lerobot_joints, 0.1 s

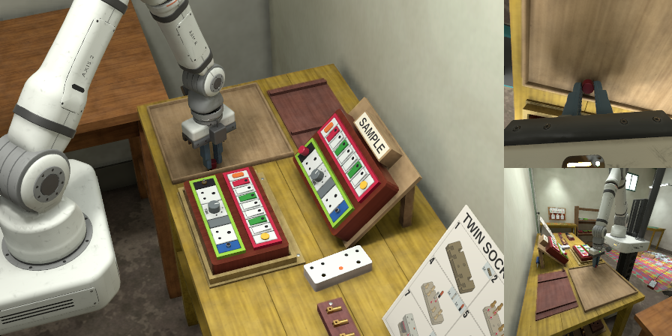R joints -35 41 120 1 19 -77, 426 253 24, -1 0 -100, 94 35 0, 18. Torso joints 537. Base. Camera 177 -1162 1225, 18 74 -65, 96 -28 -6
{"j1.pos": -34.5, "j2.pos": 40.8, "j3.pos": 120.4, "j4.pos": 0.8, "j5.pos": 19.0, "j6.pos": -76.8, "grip.pos": 16, "t1.pos": 536.8, "forward.pos": 0.0, "left.pos": 0.0, "turn_left.pos": 0.0}

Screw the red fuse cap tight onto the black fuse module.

{"j1.pos": -34.5, "j2.pos": 40.8, "j3.pos": 120.3, "j4.pos": 0.8, "j5.pos": 19.0, "j6.pos": -76.8, "grip.pos": 13, "t1.pos": 536.8, "forward.pos": 0.1, "left.pos": 0.0, "turn_left.pos": 0.0}
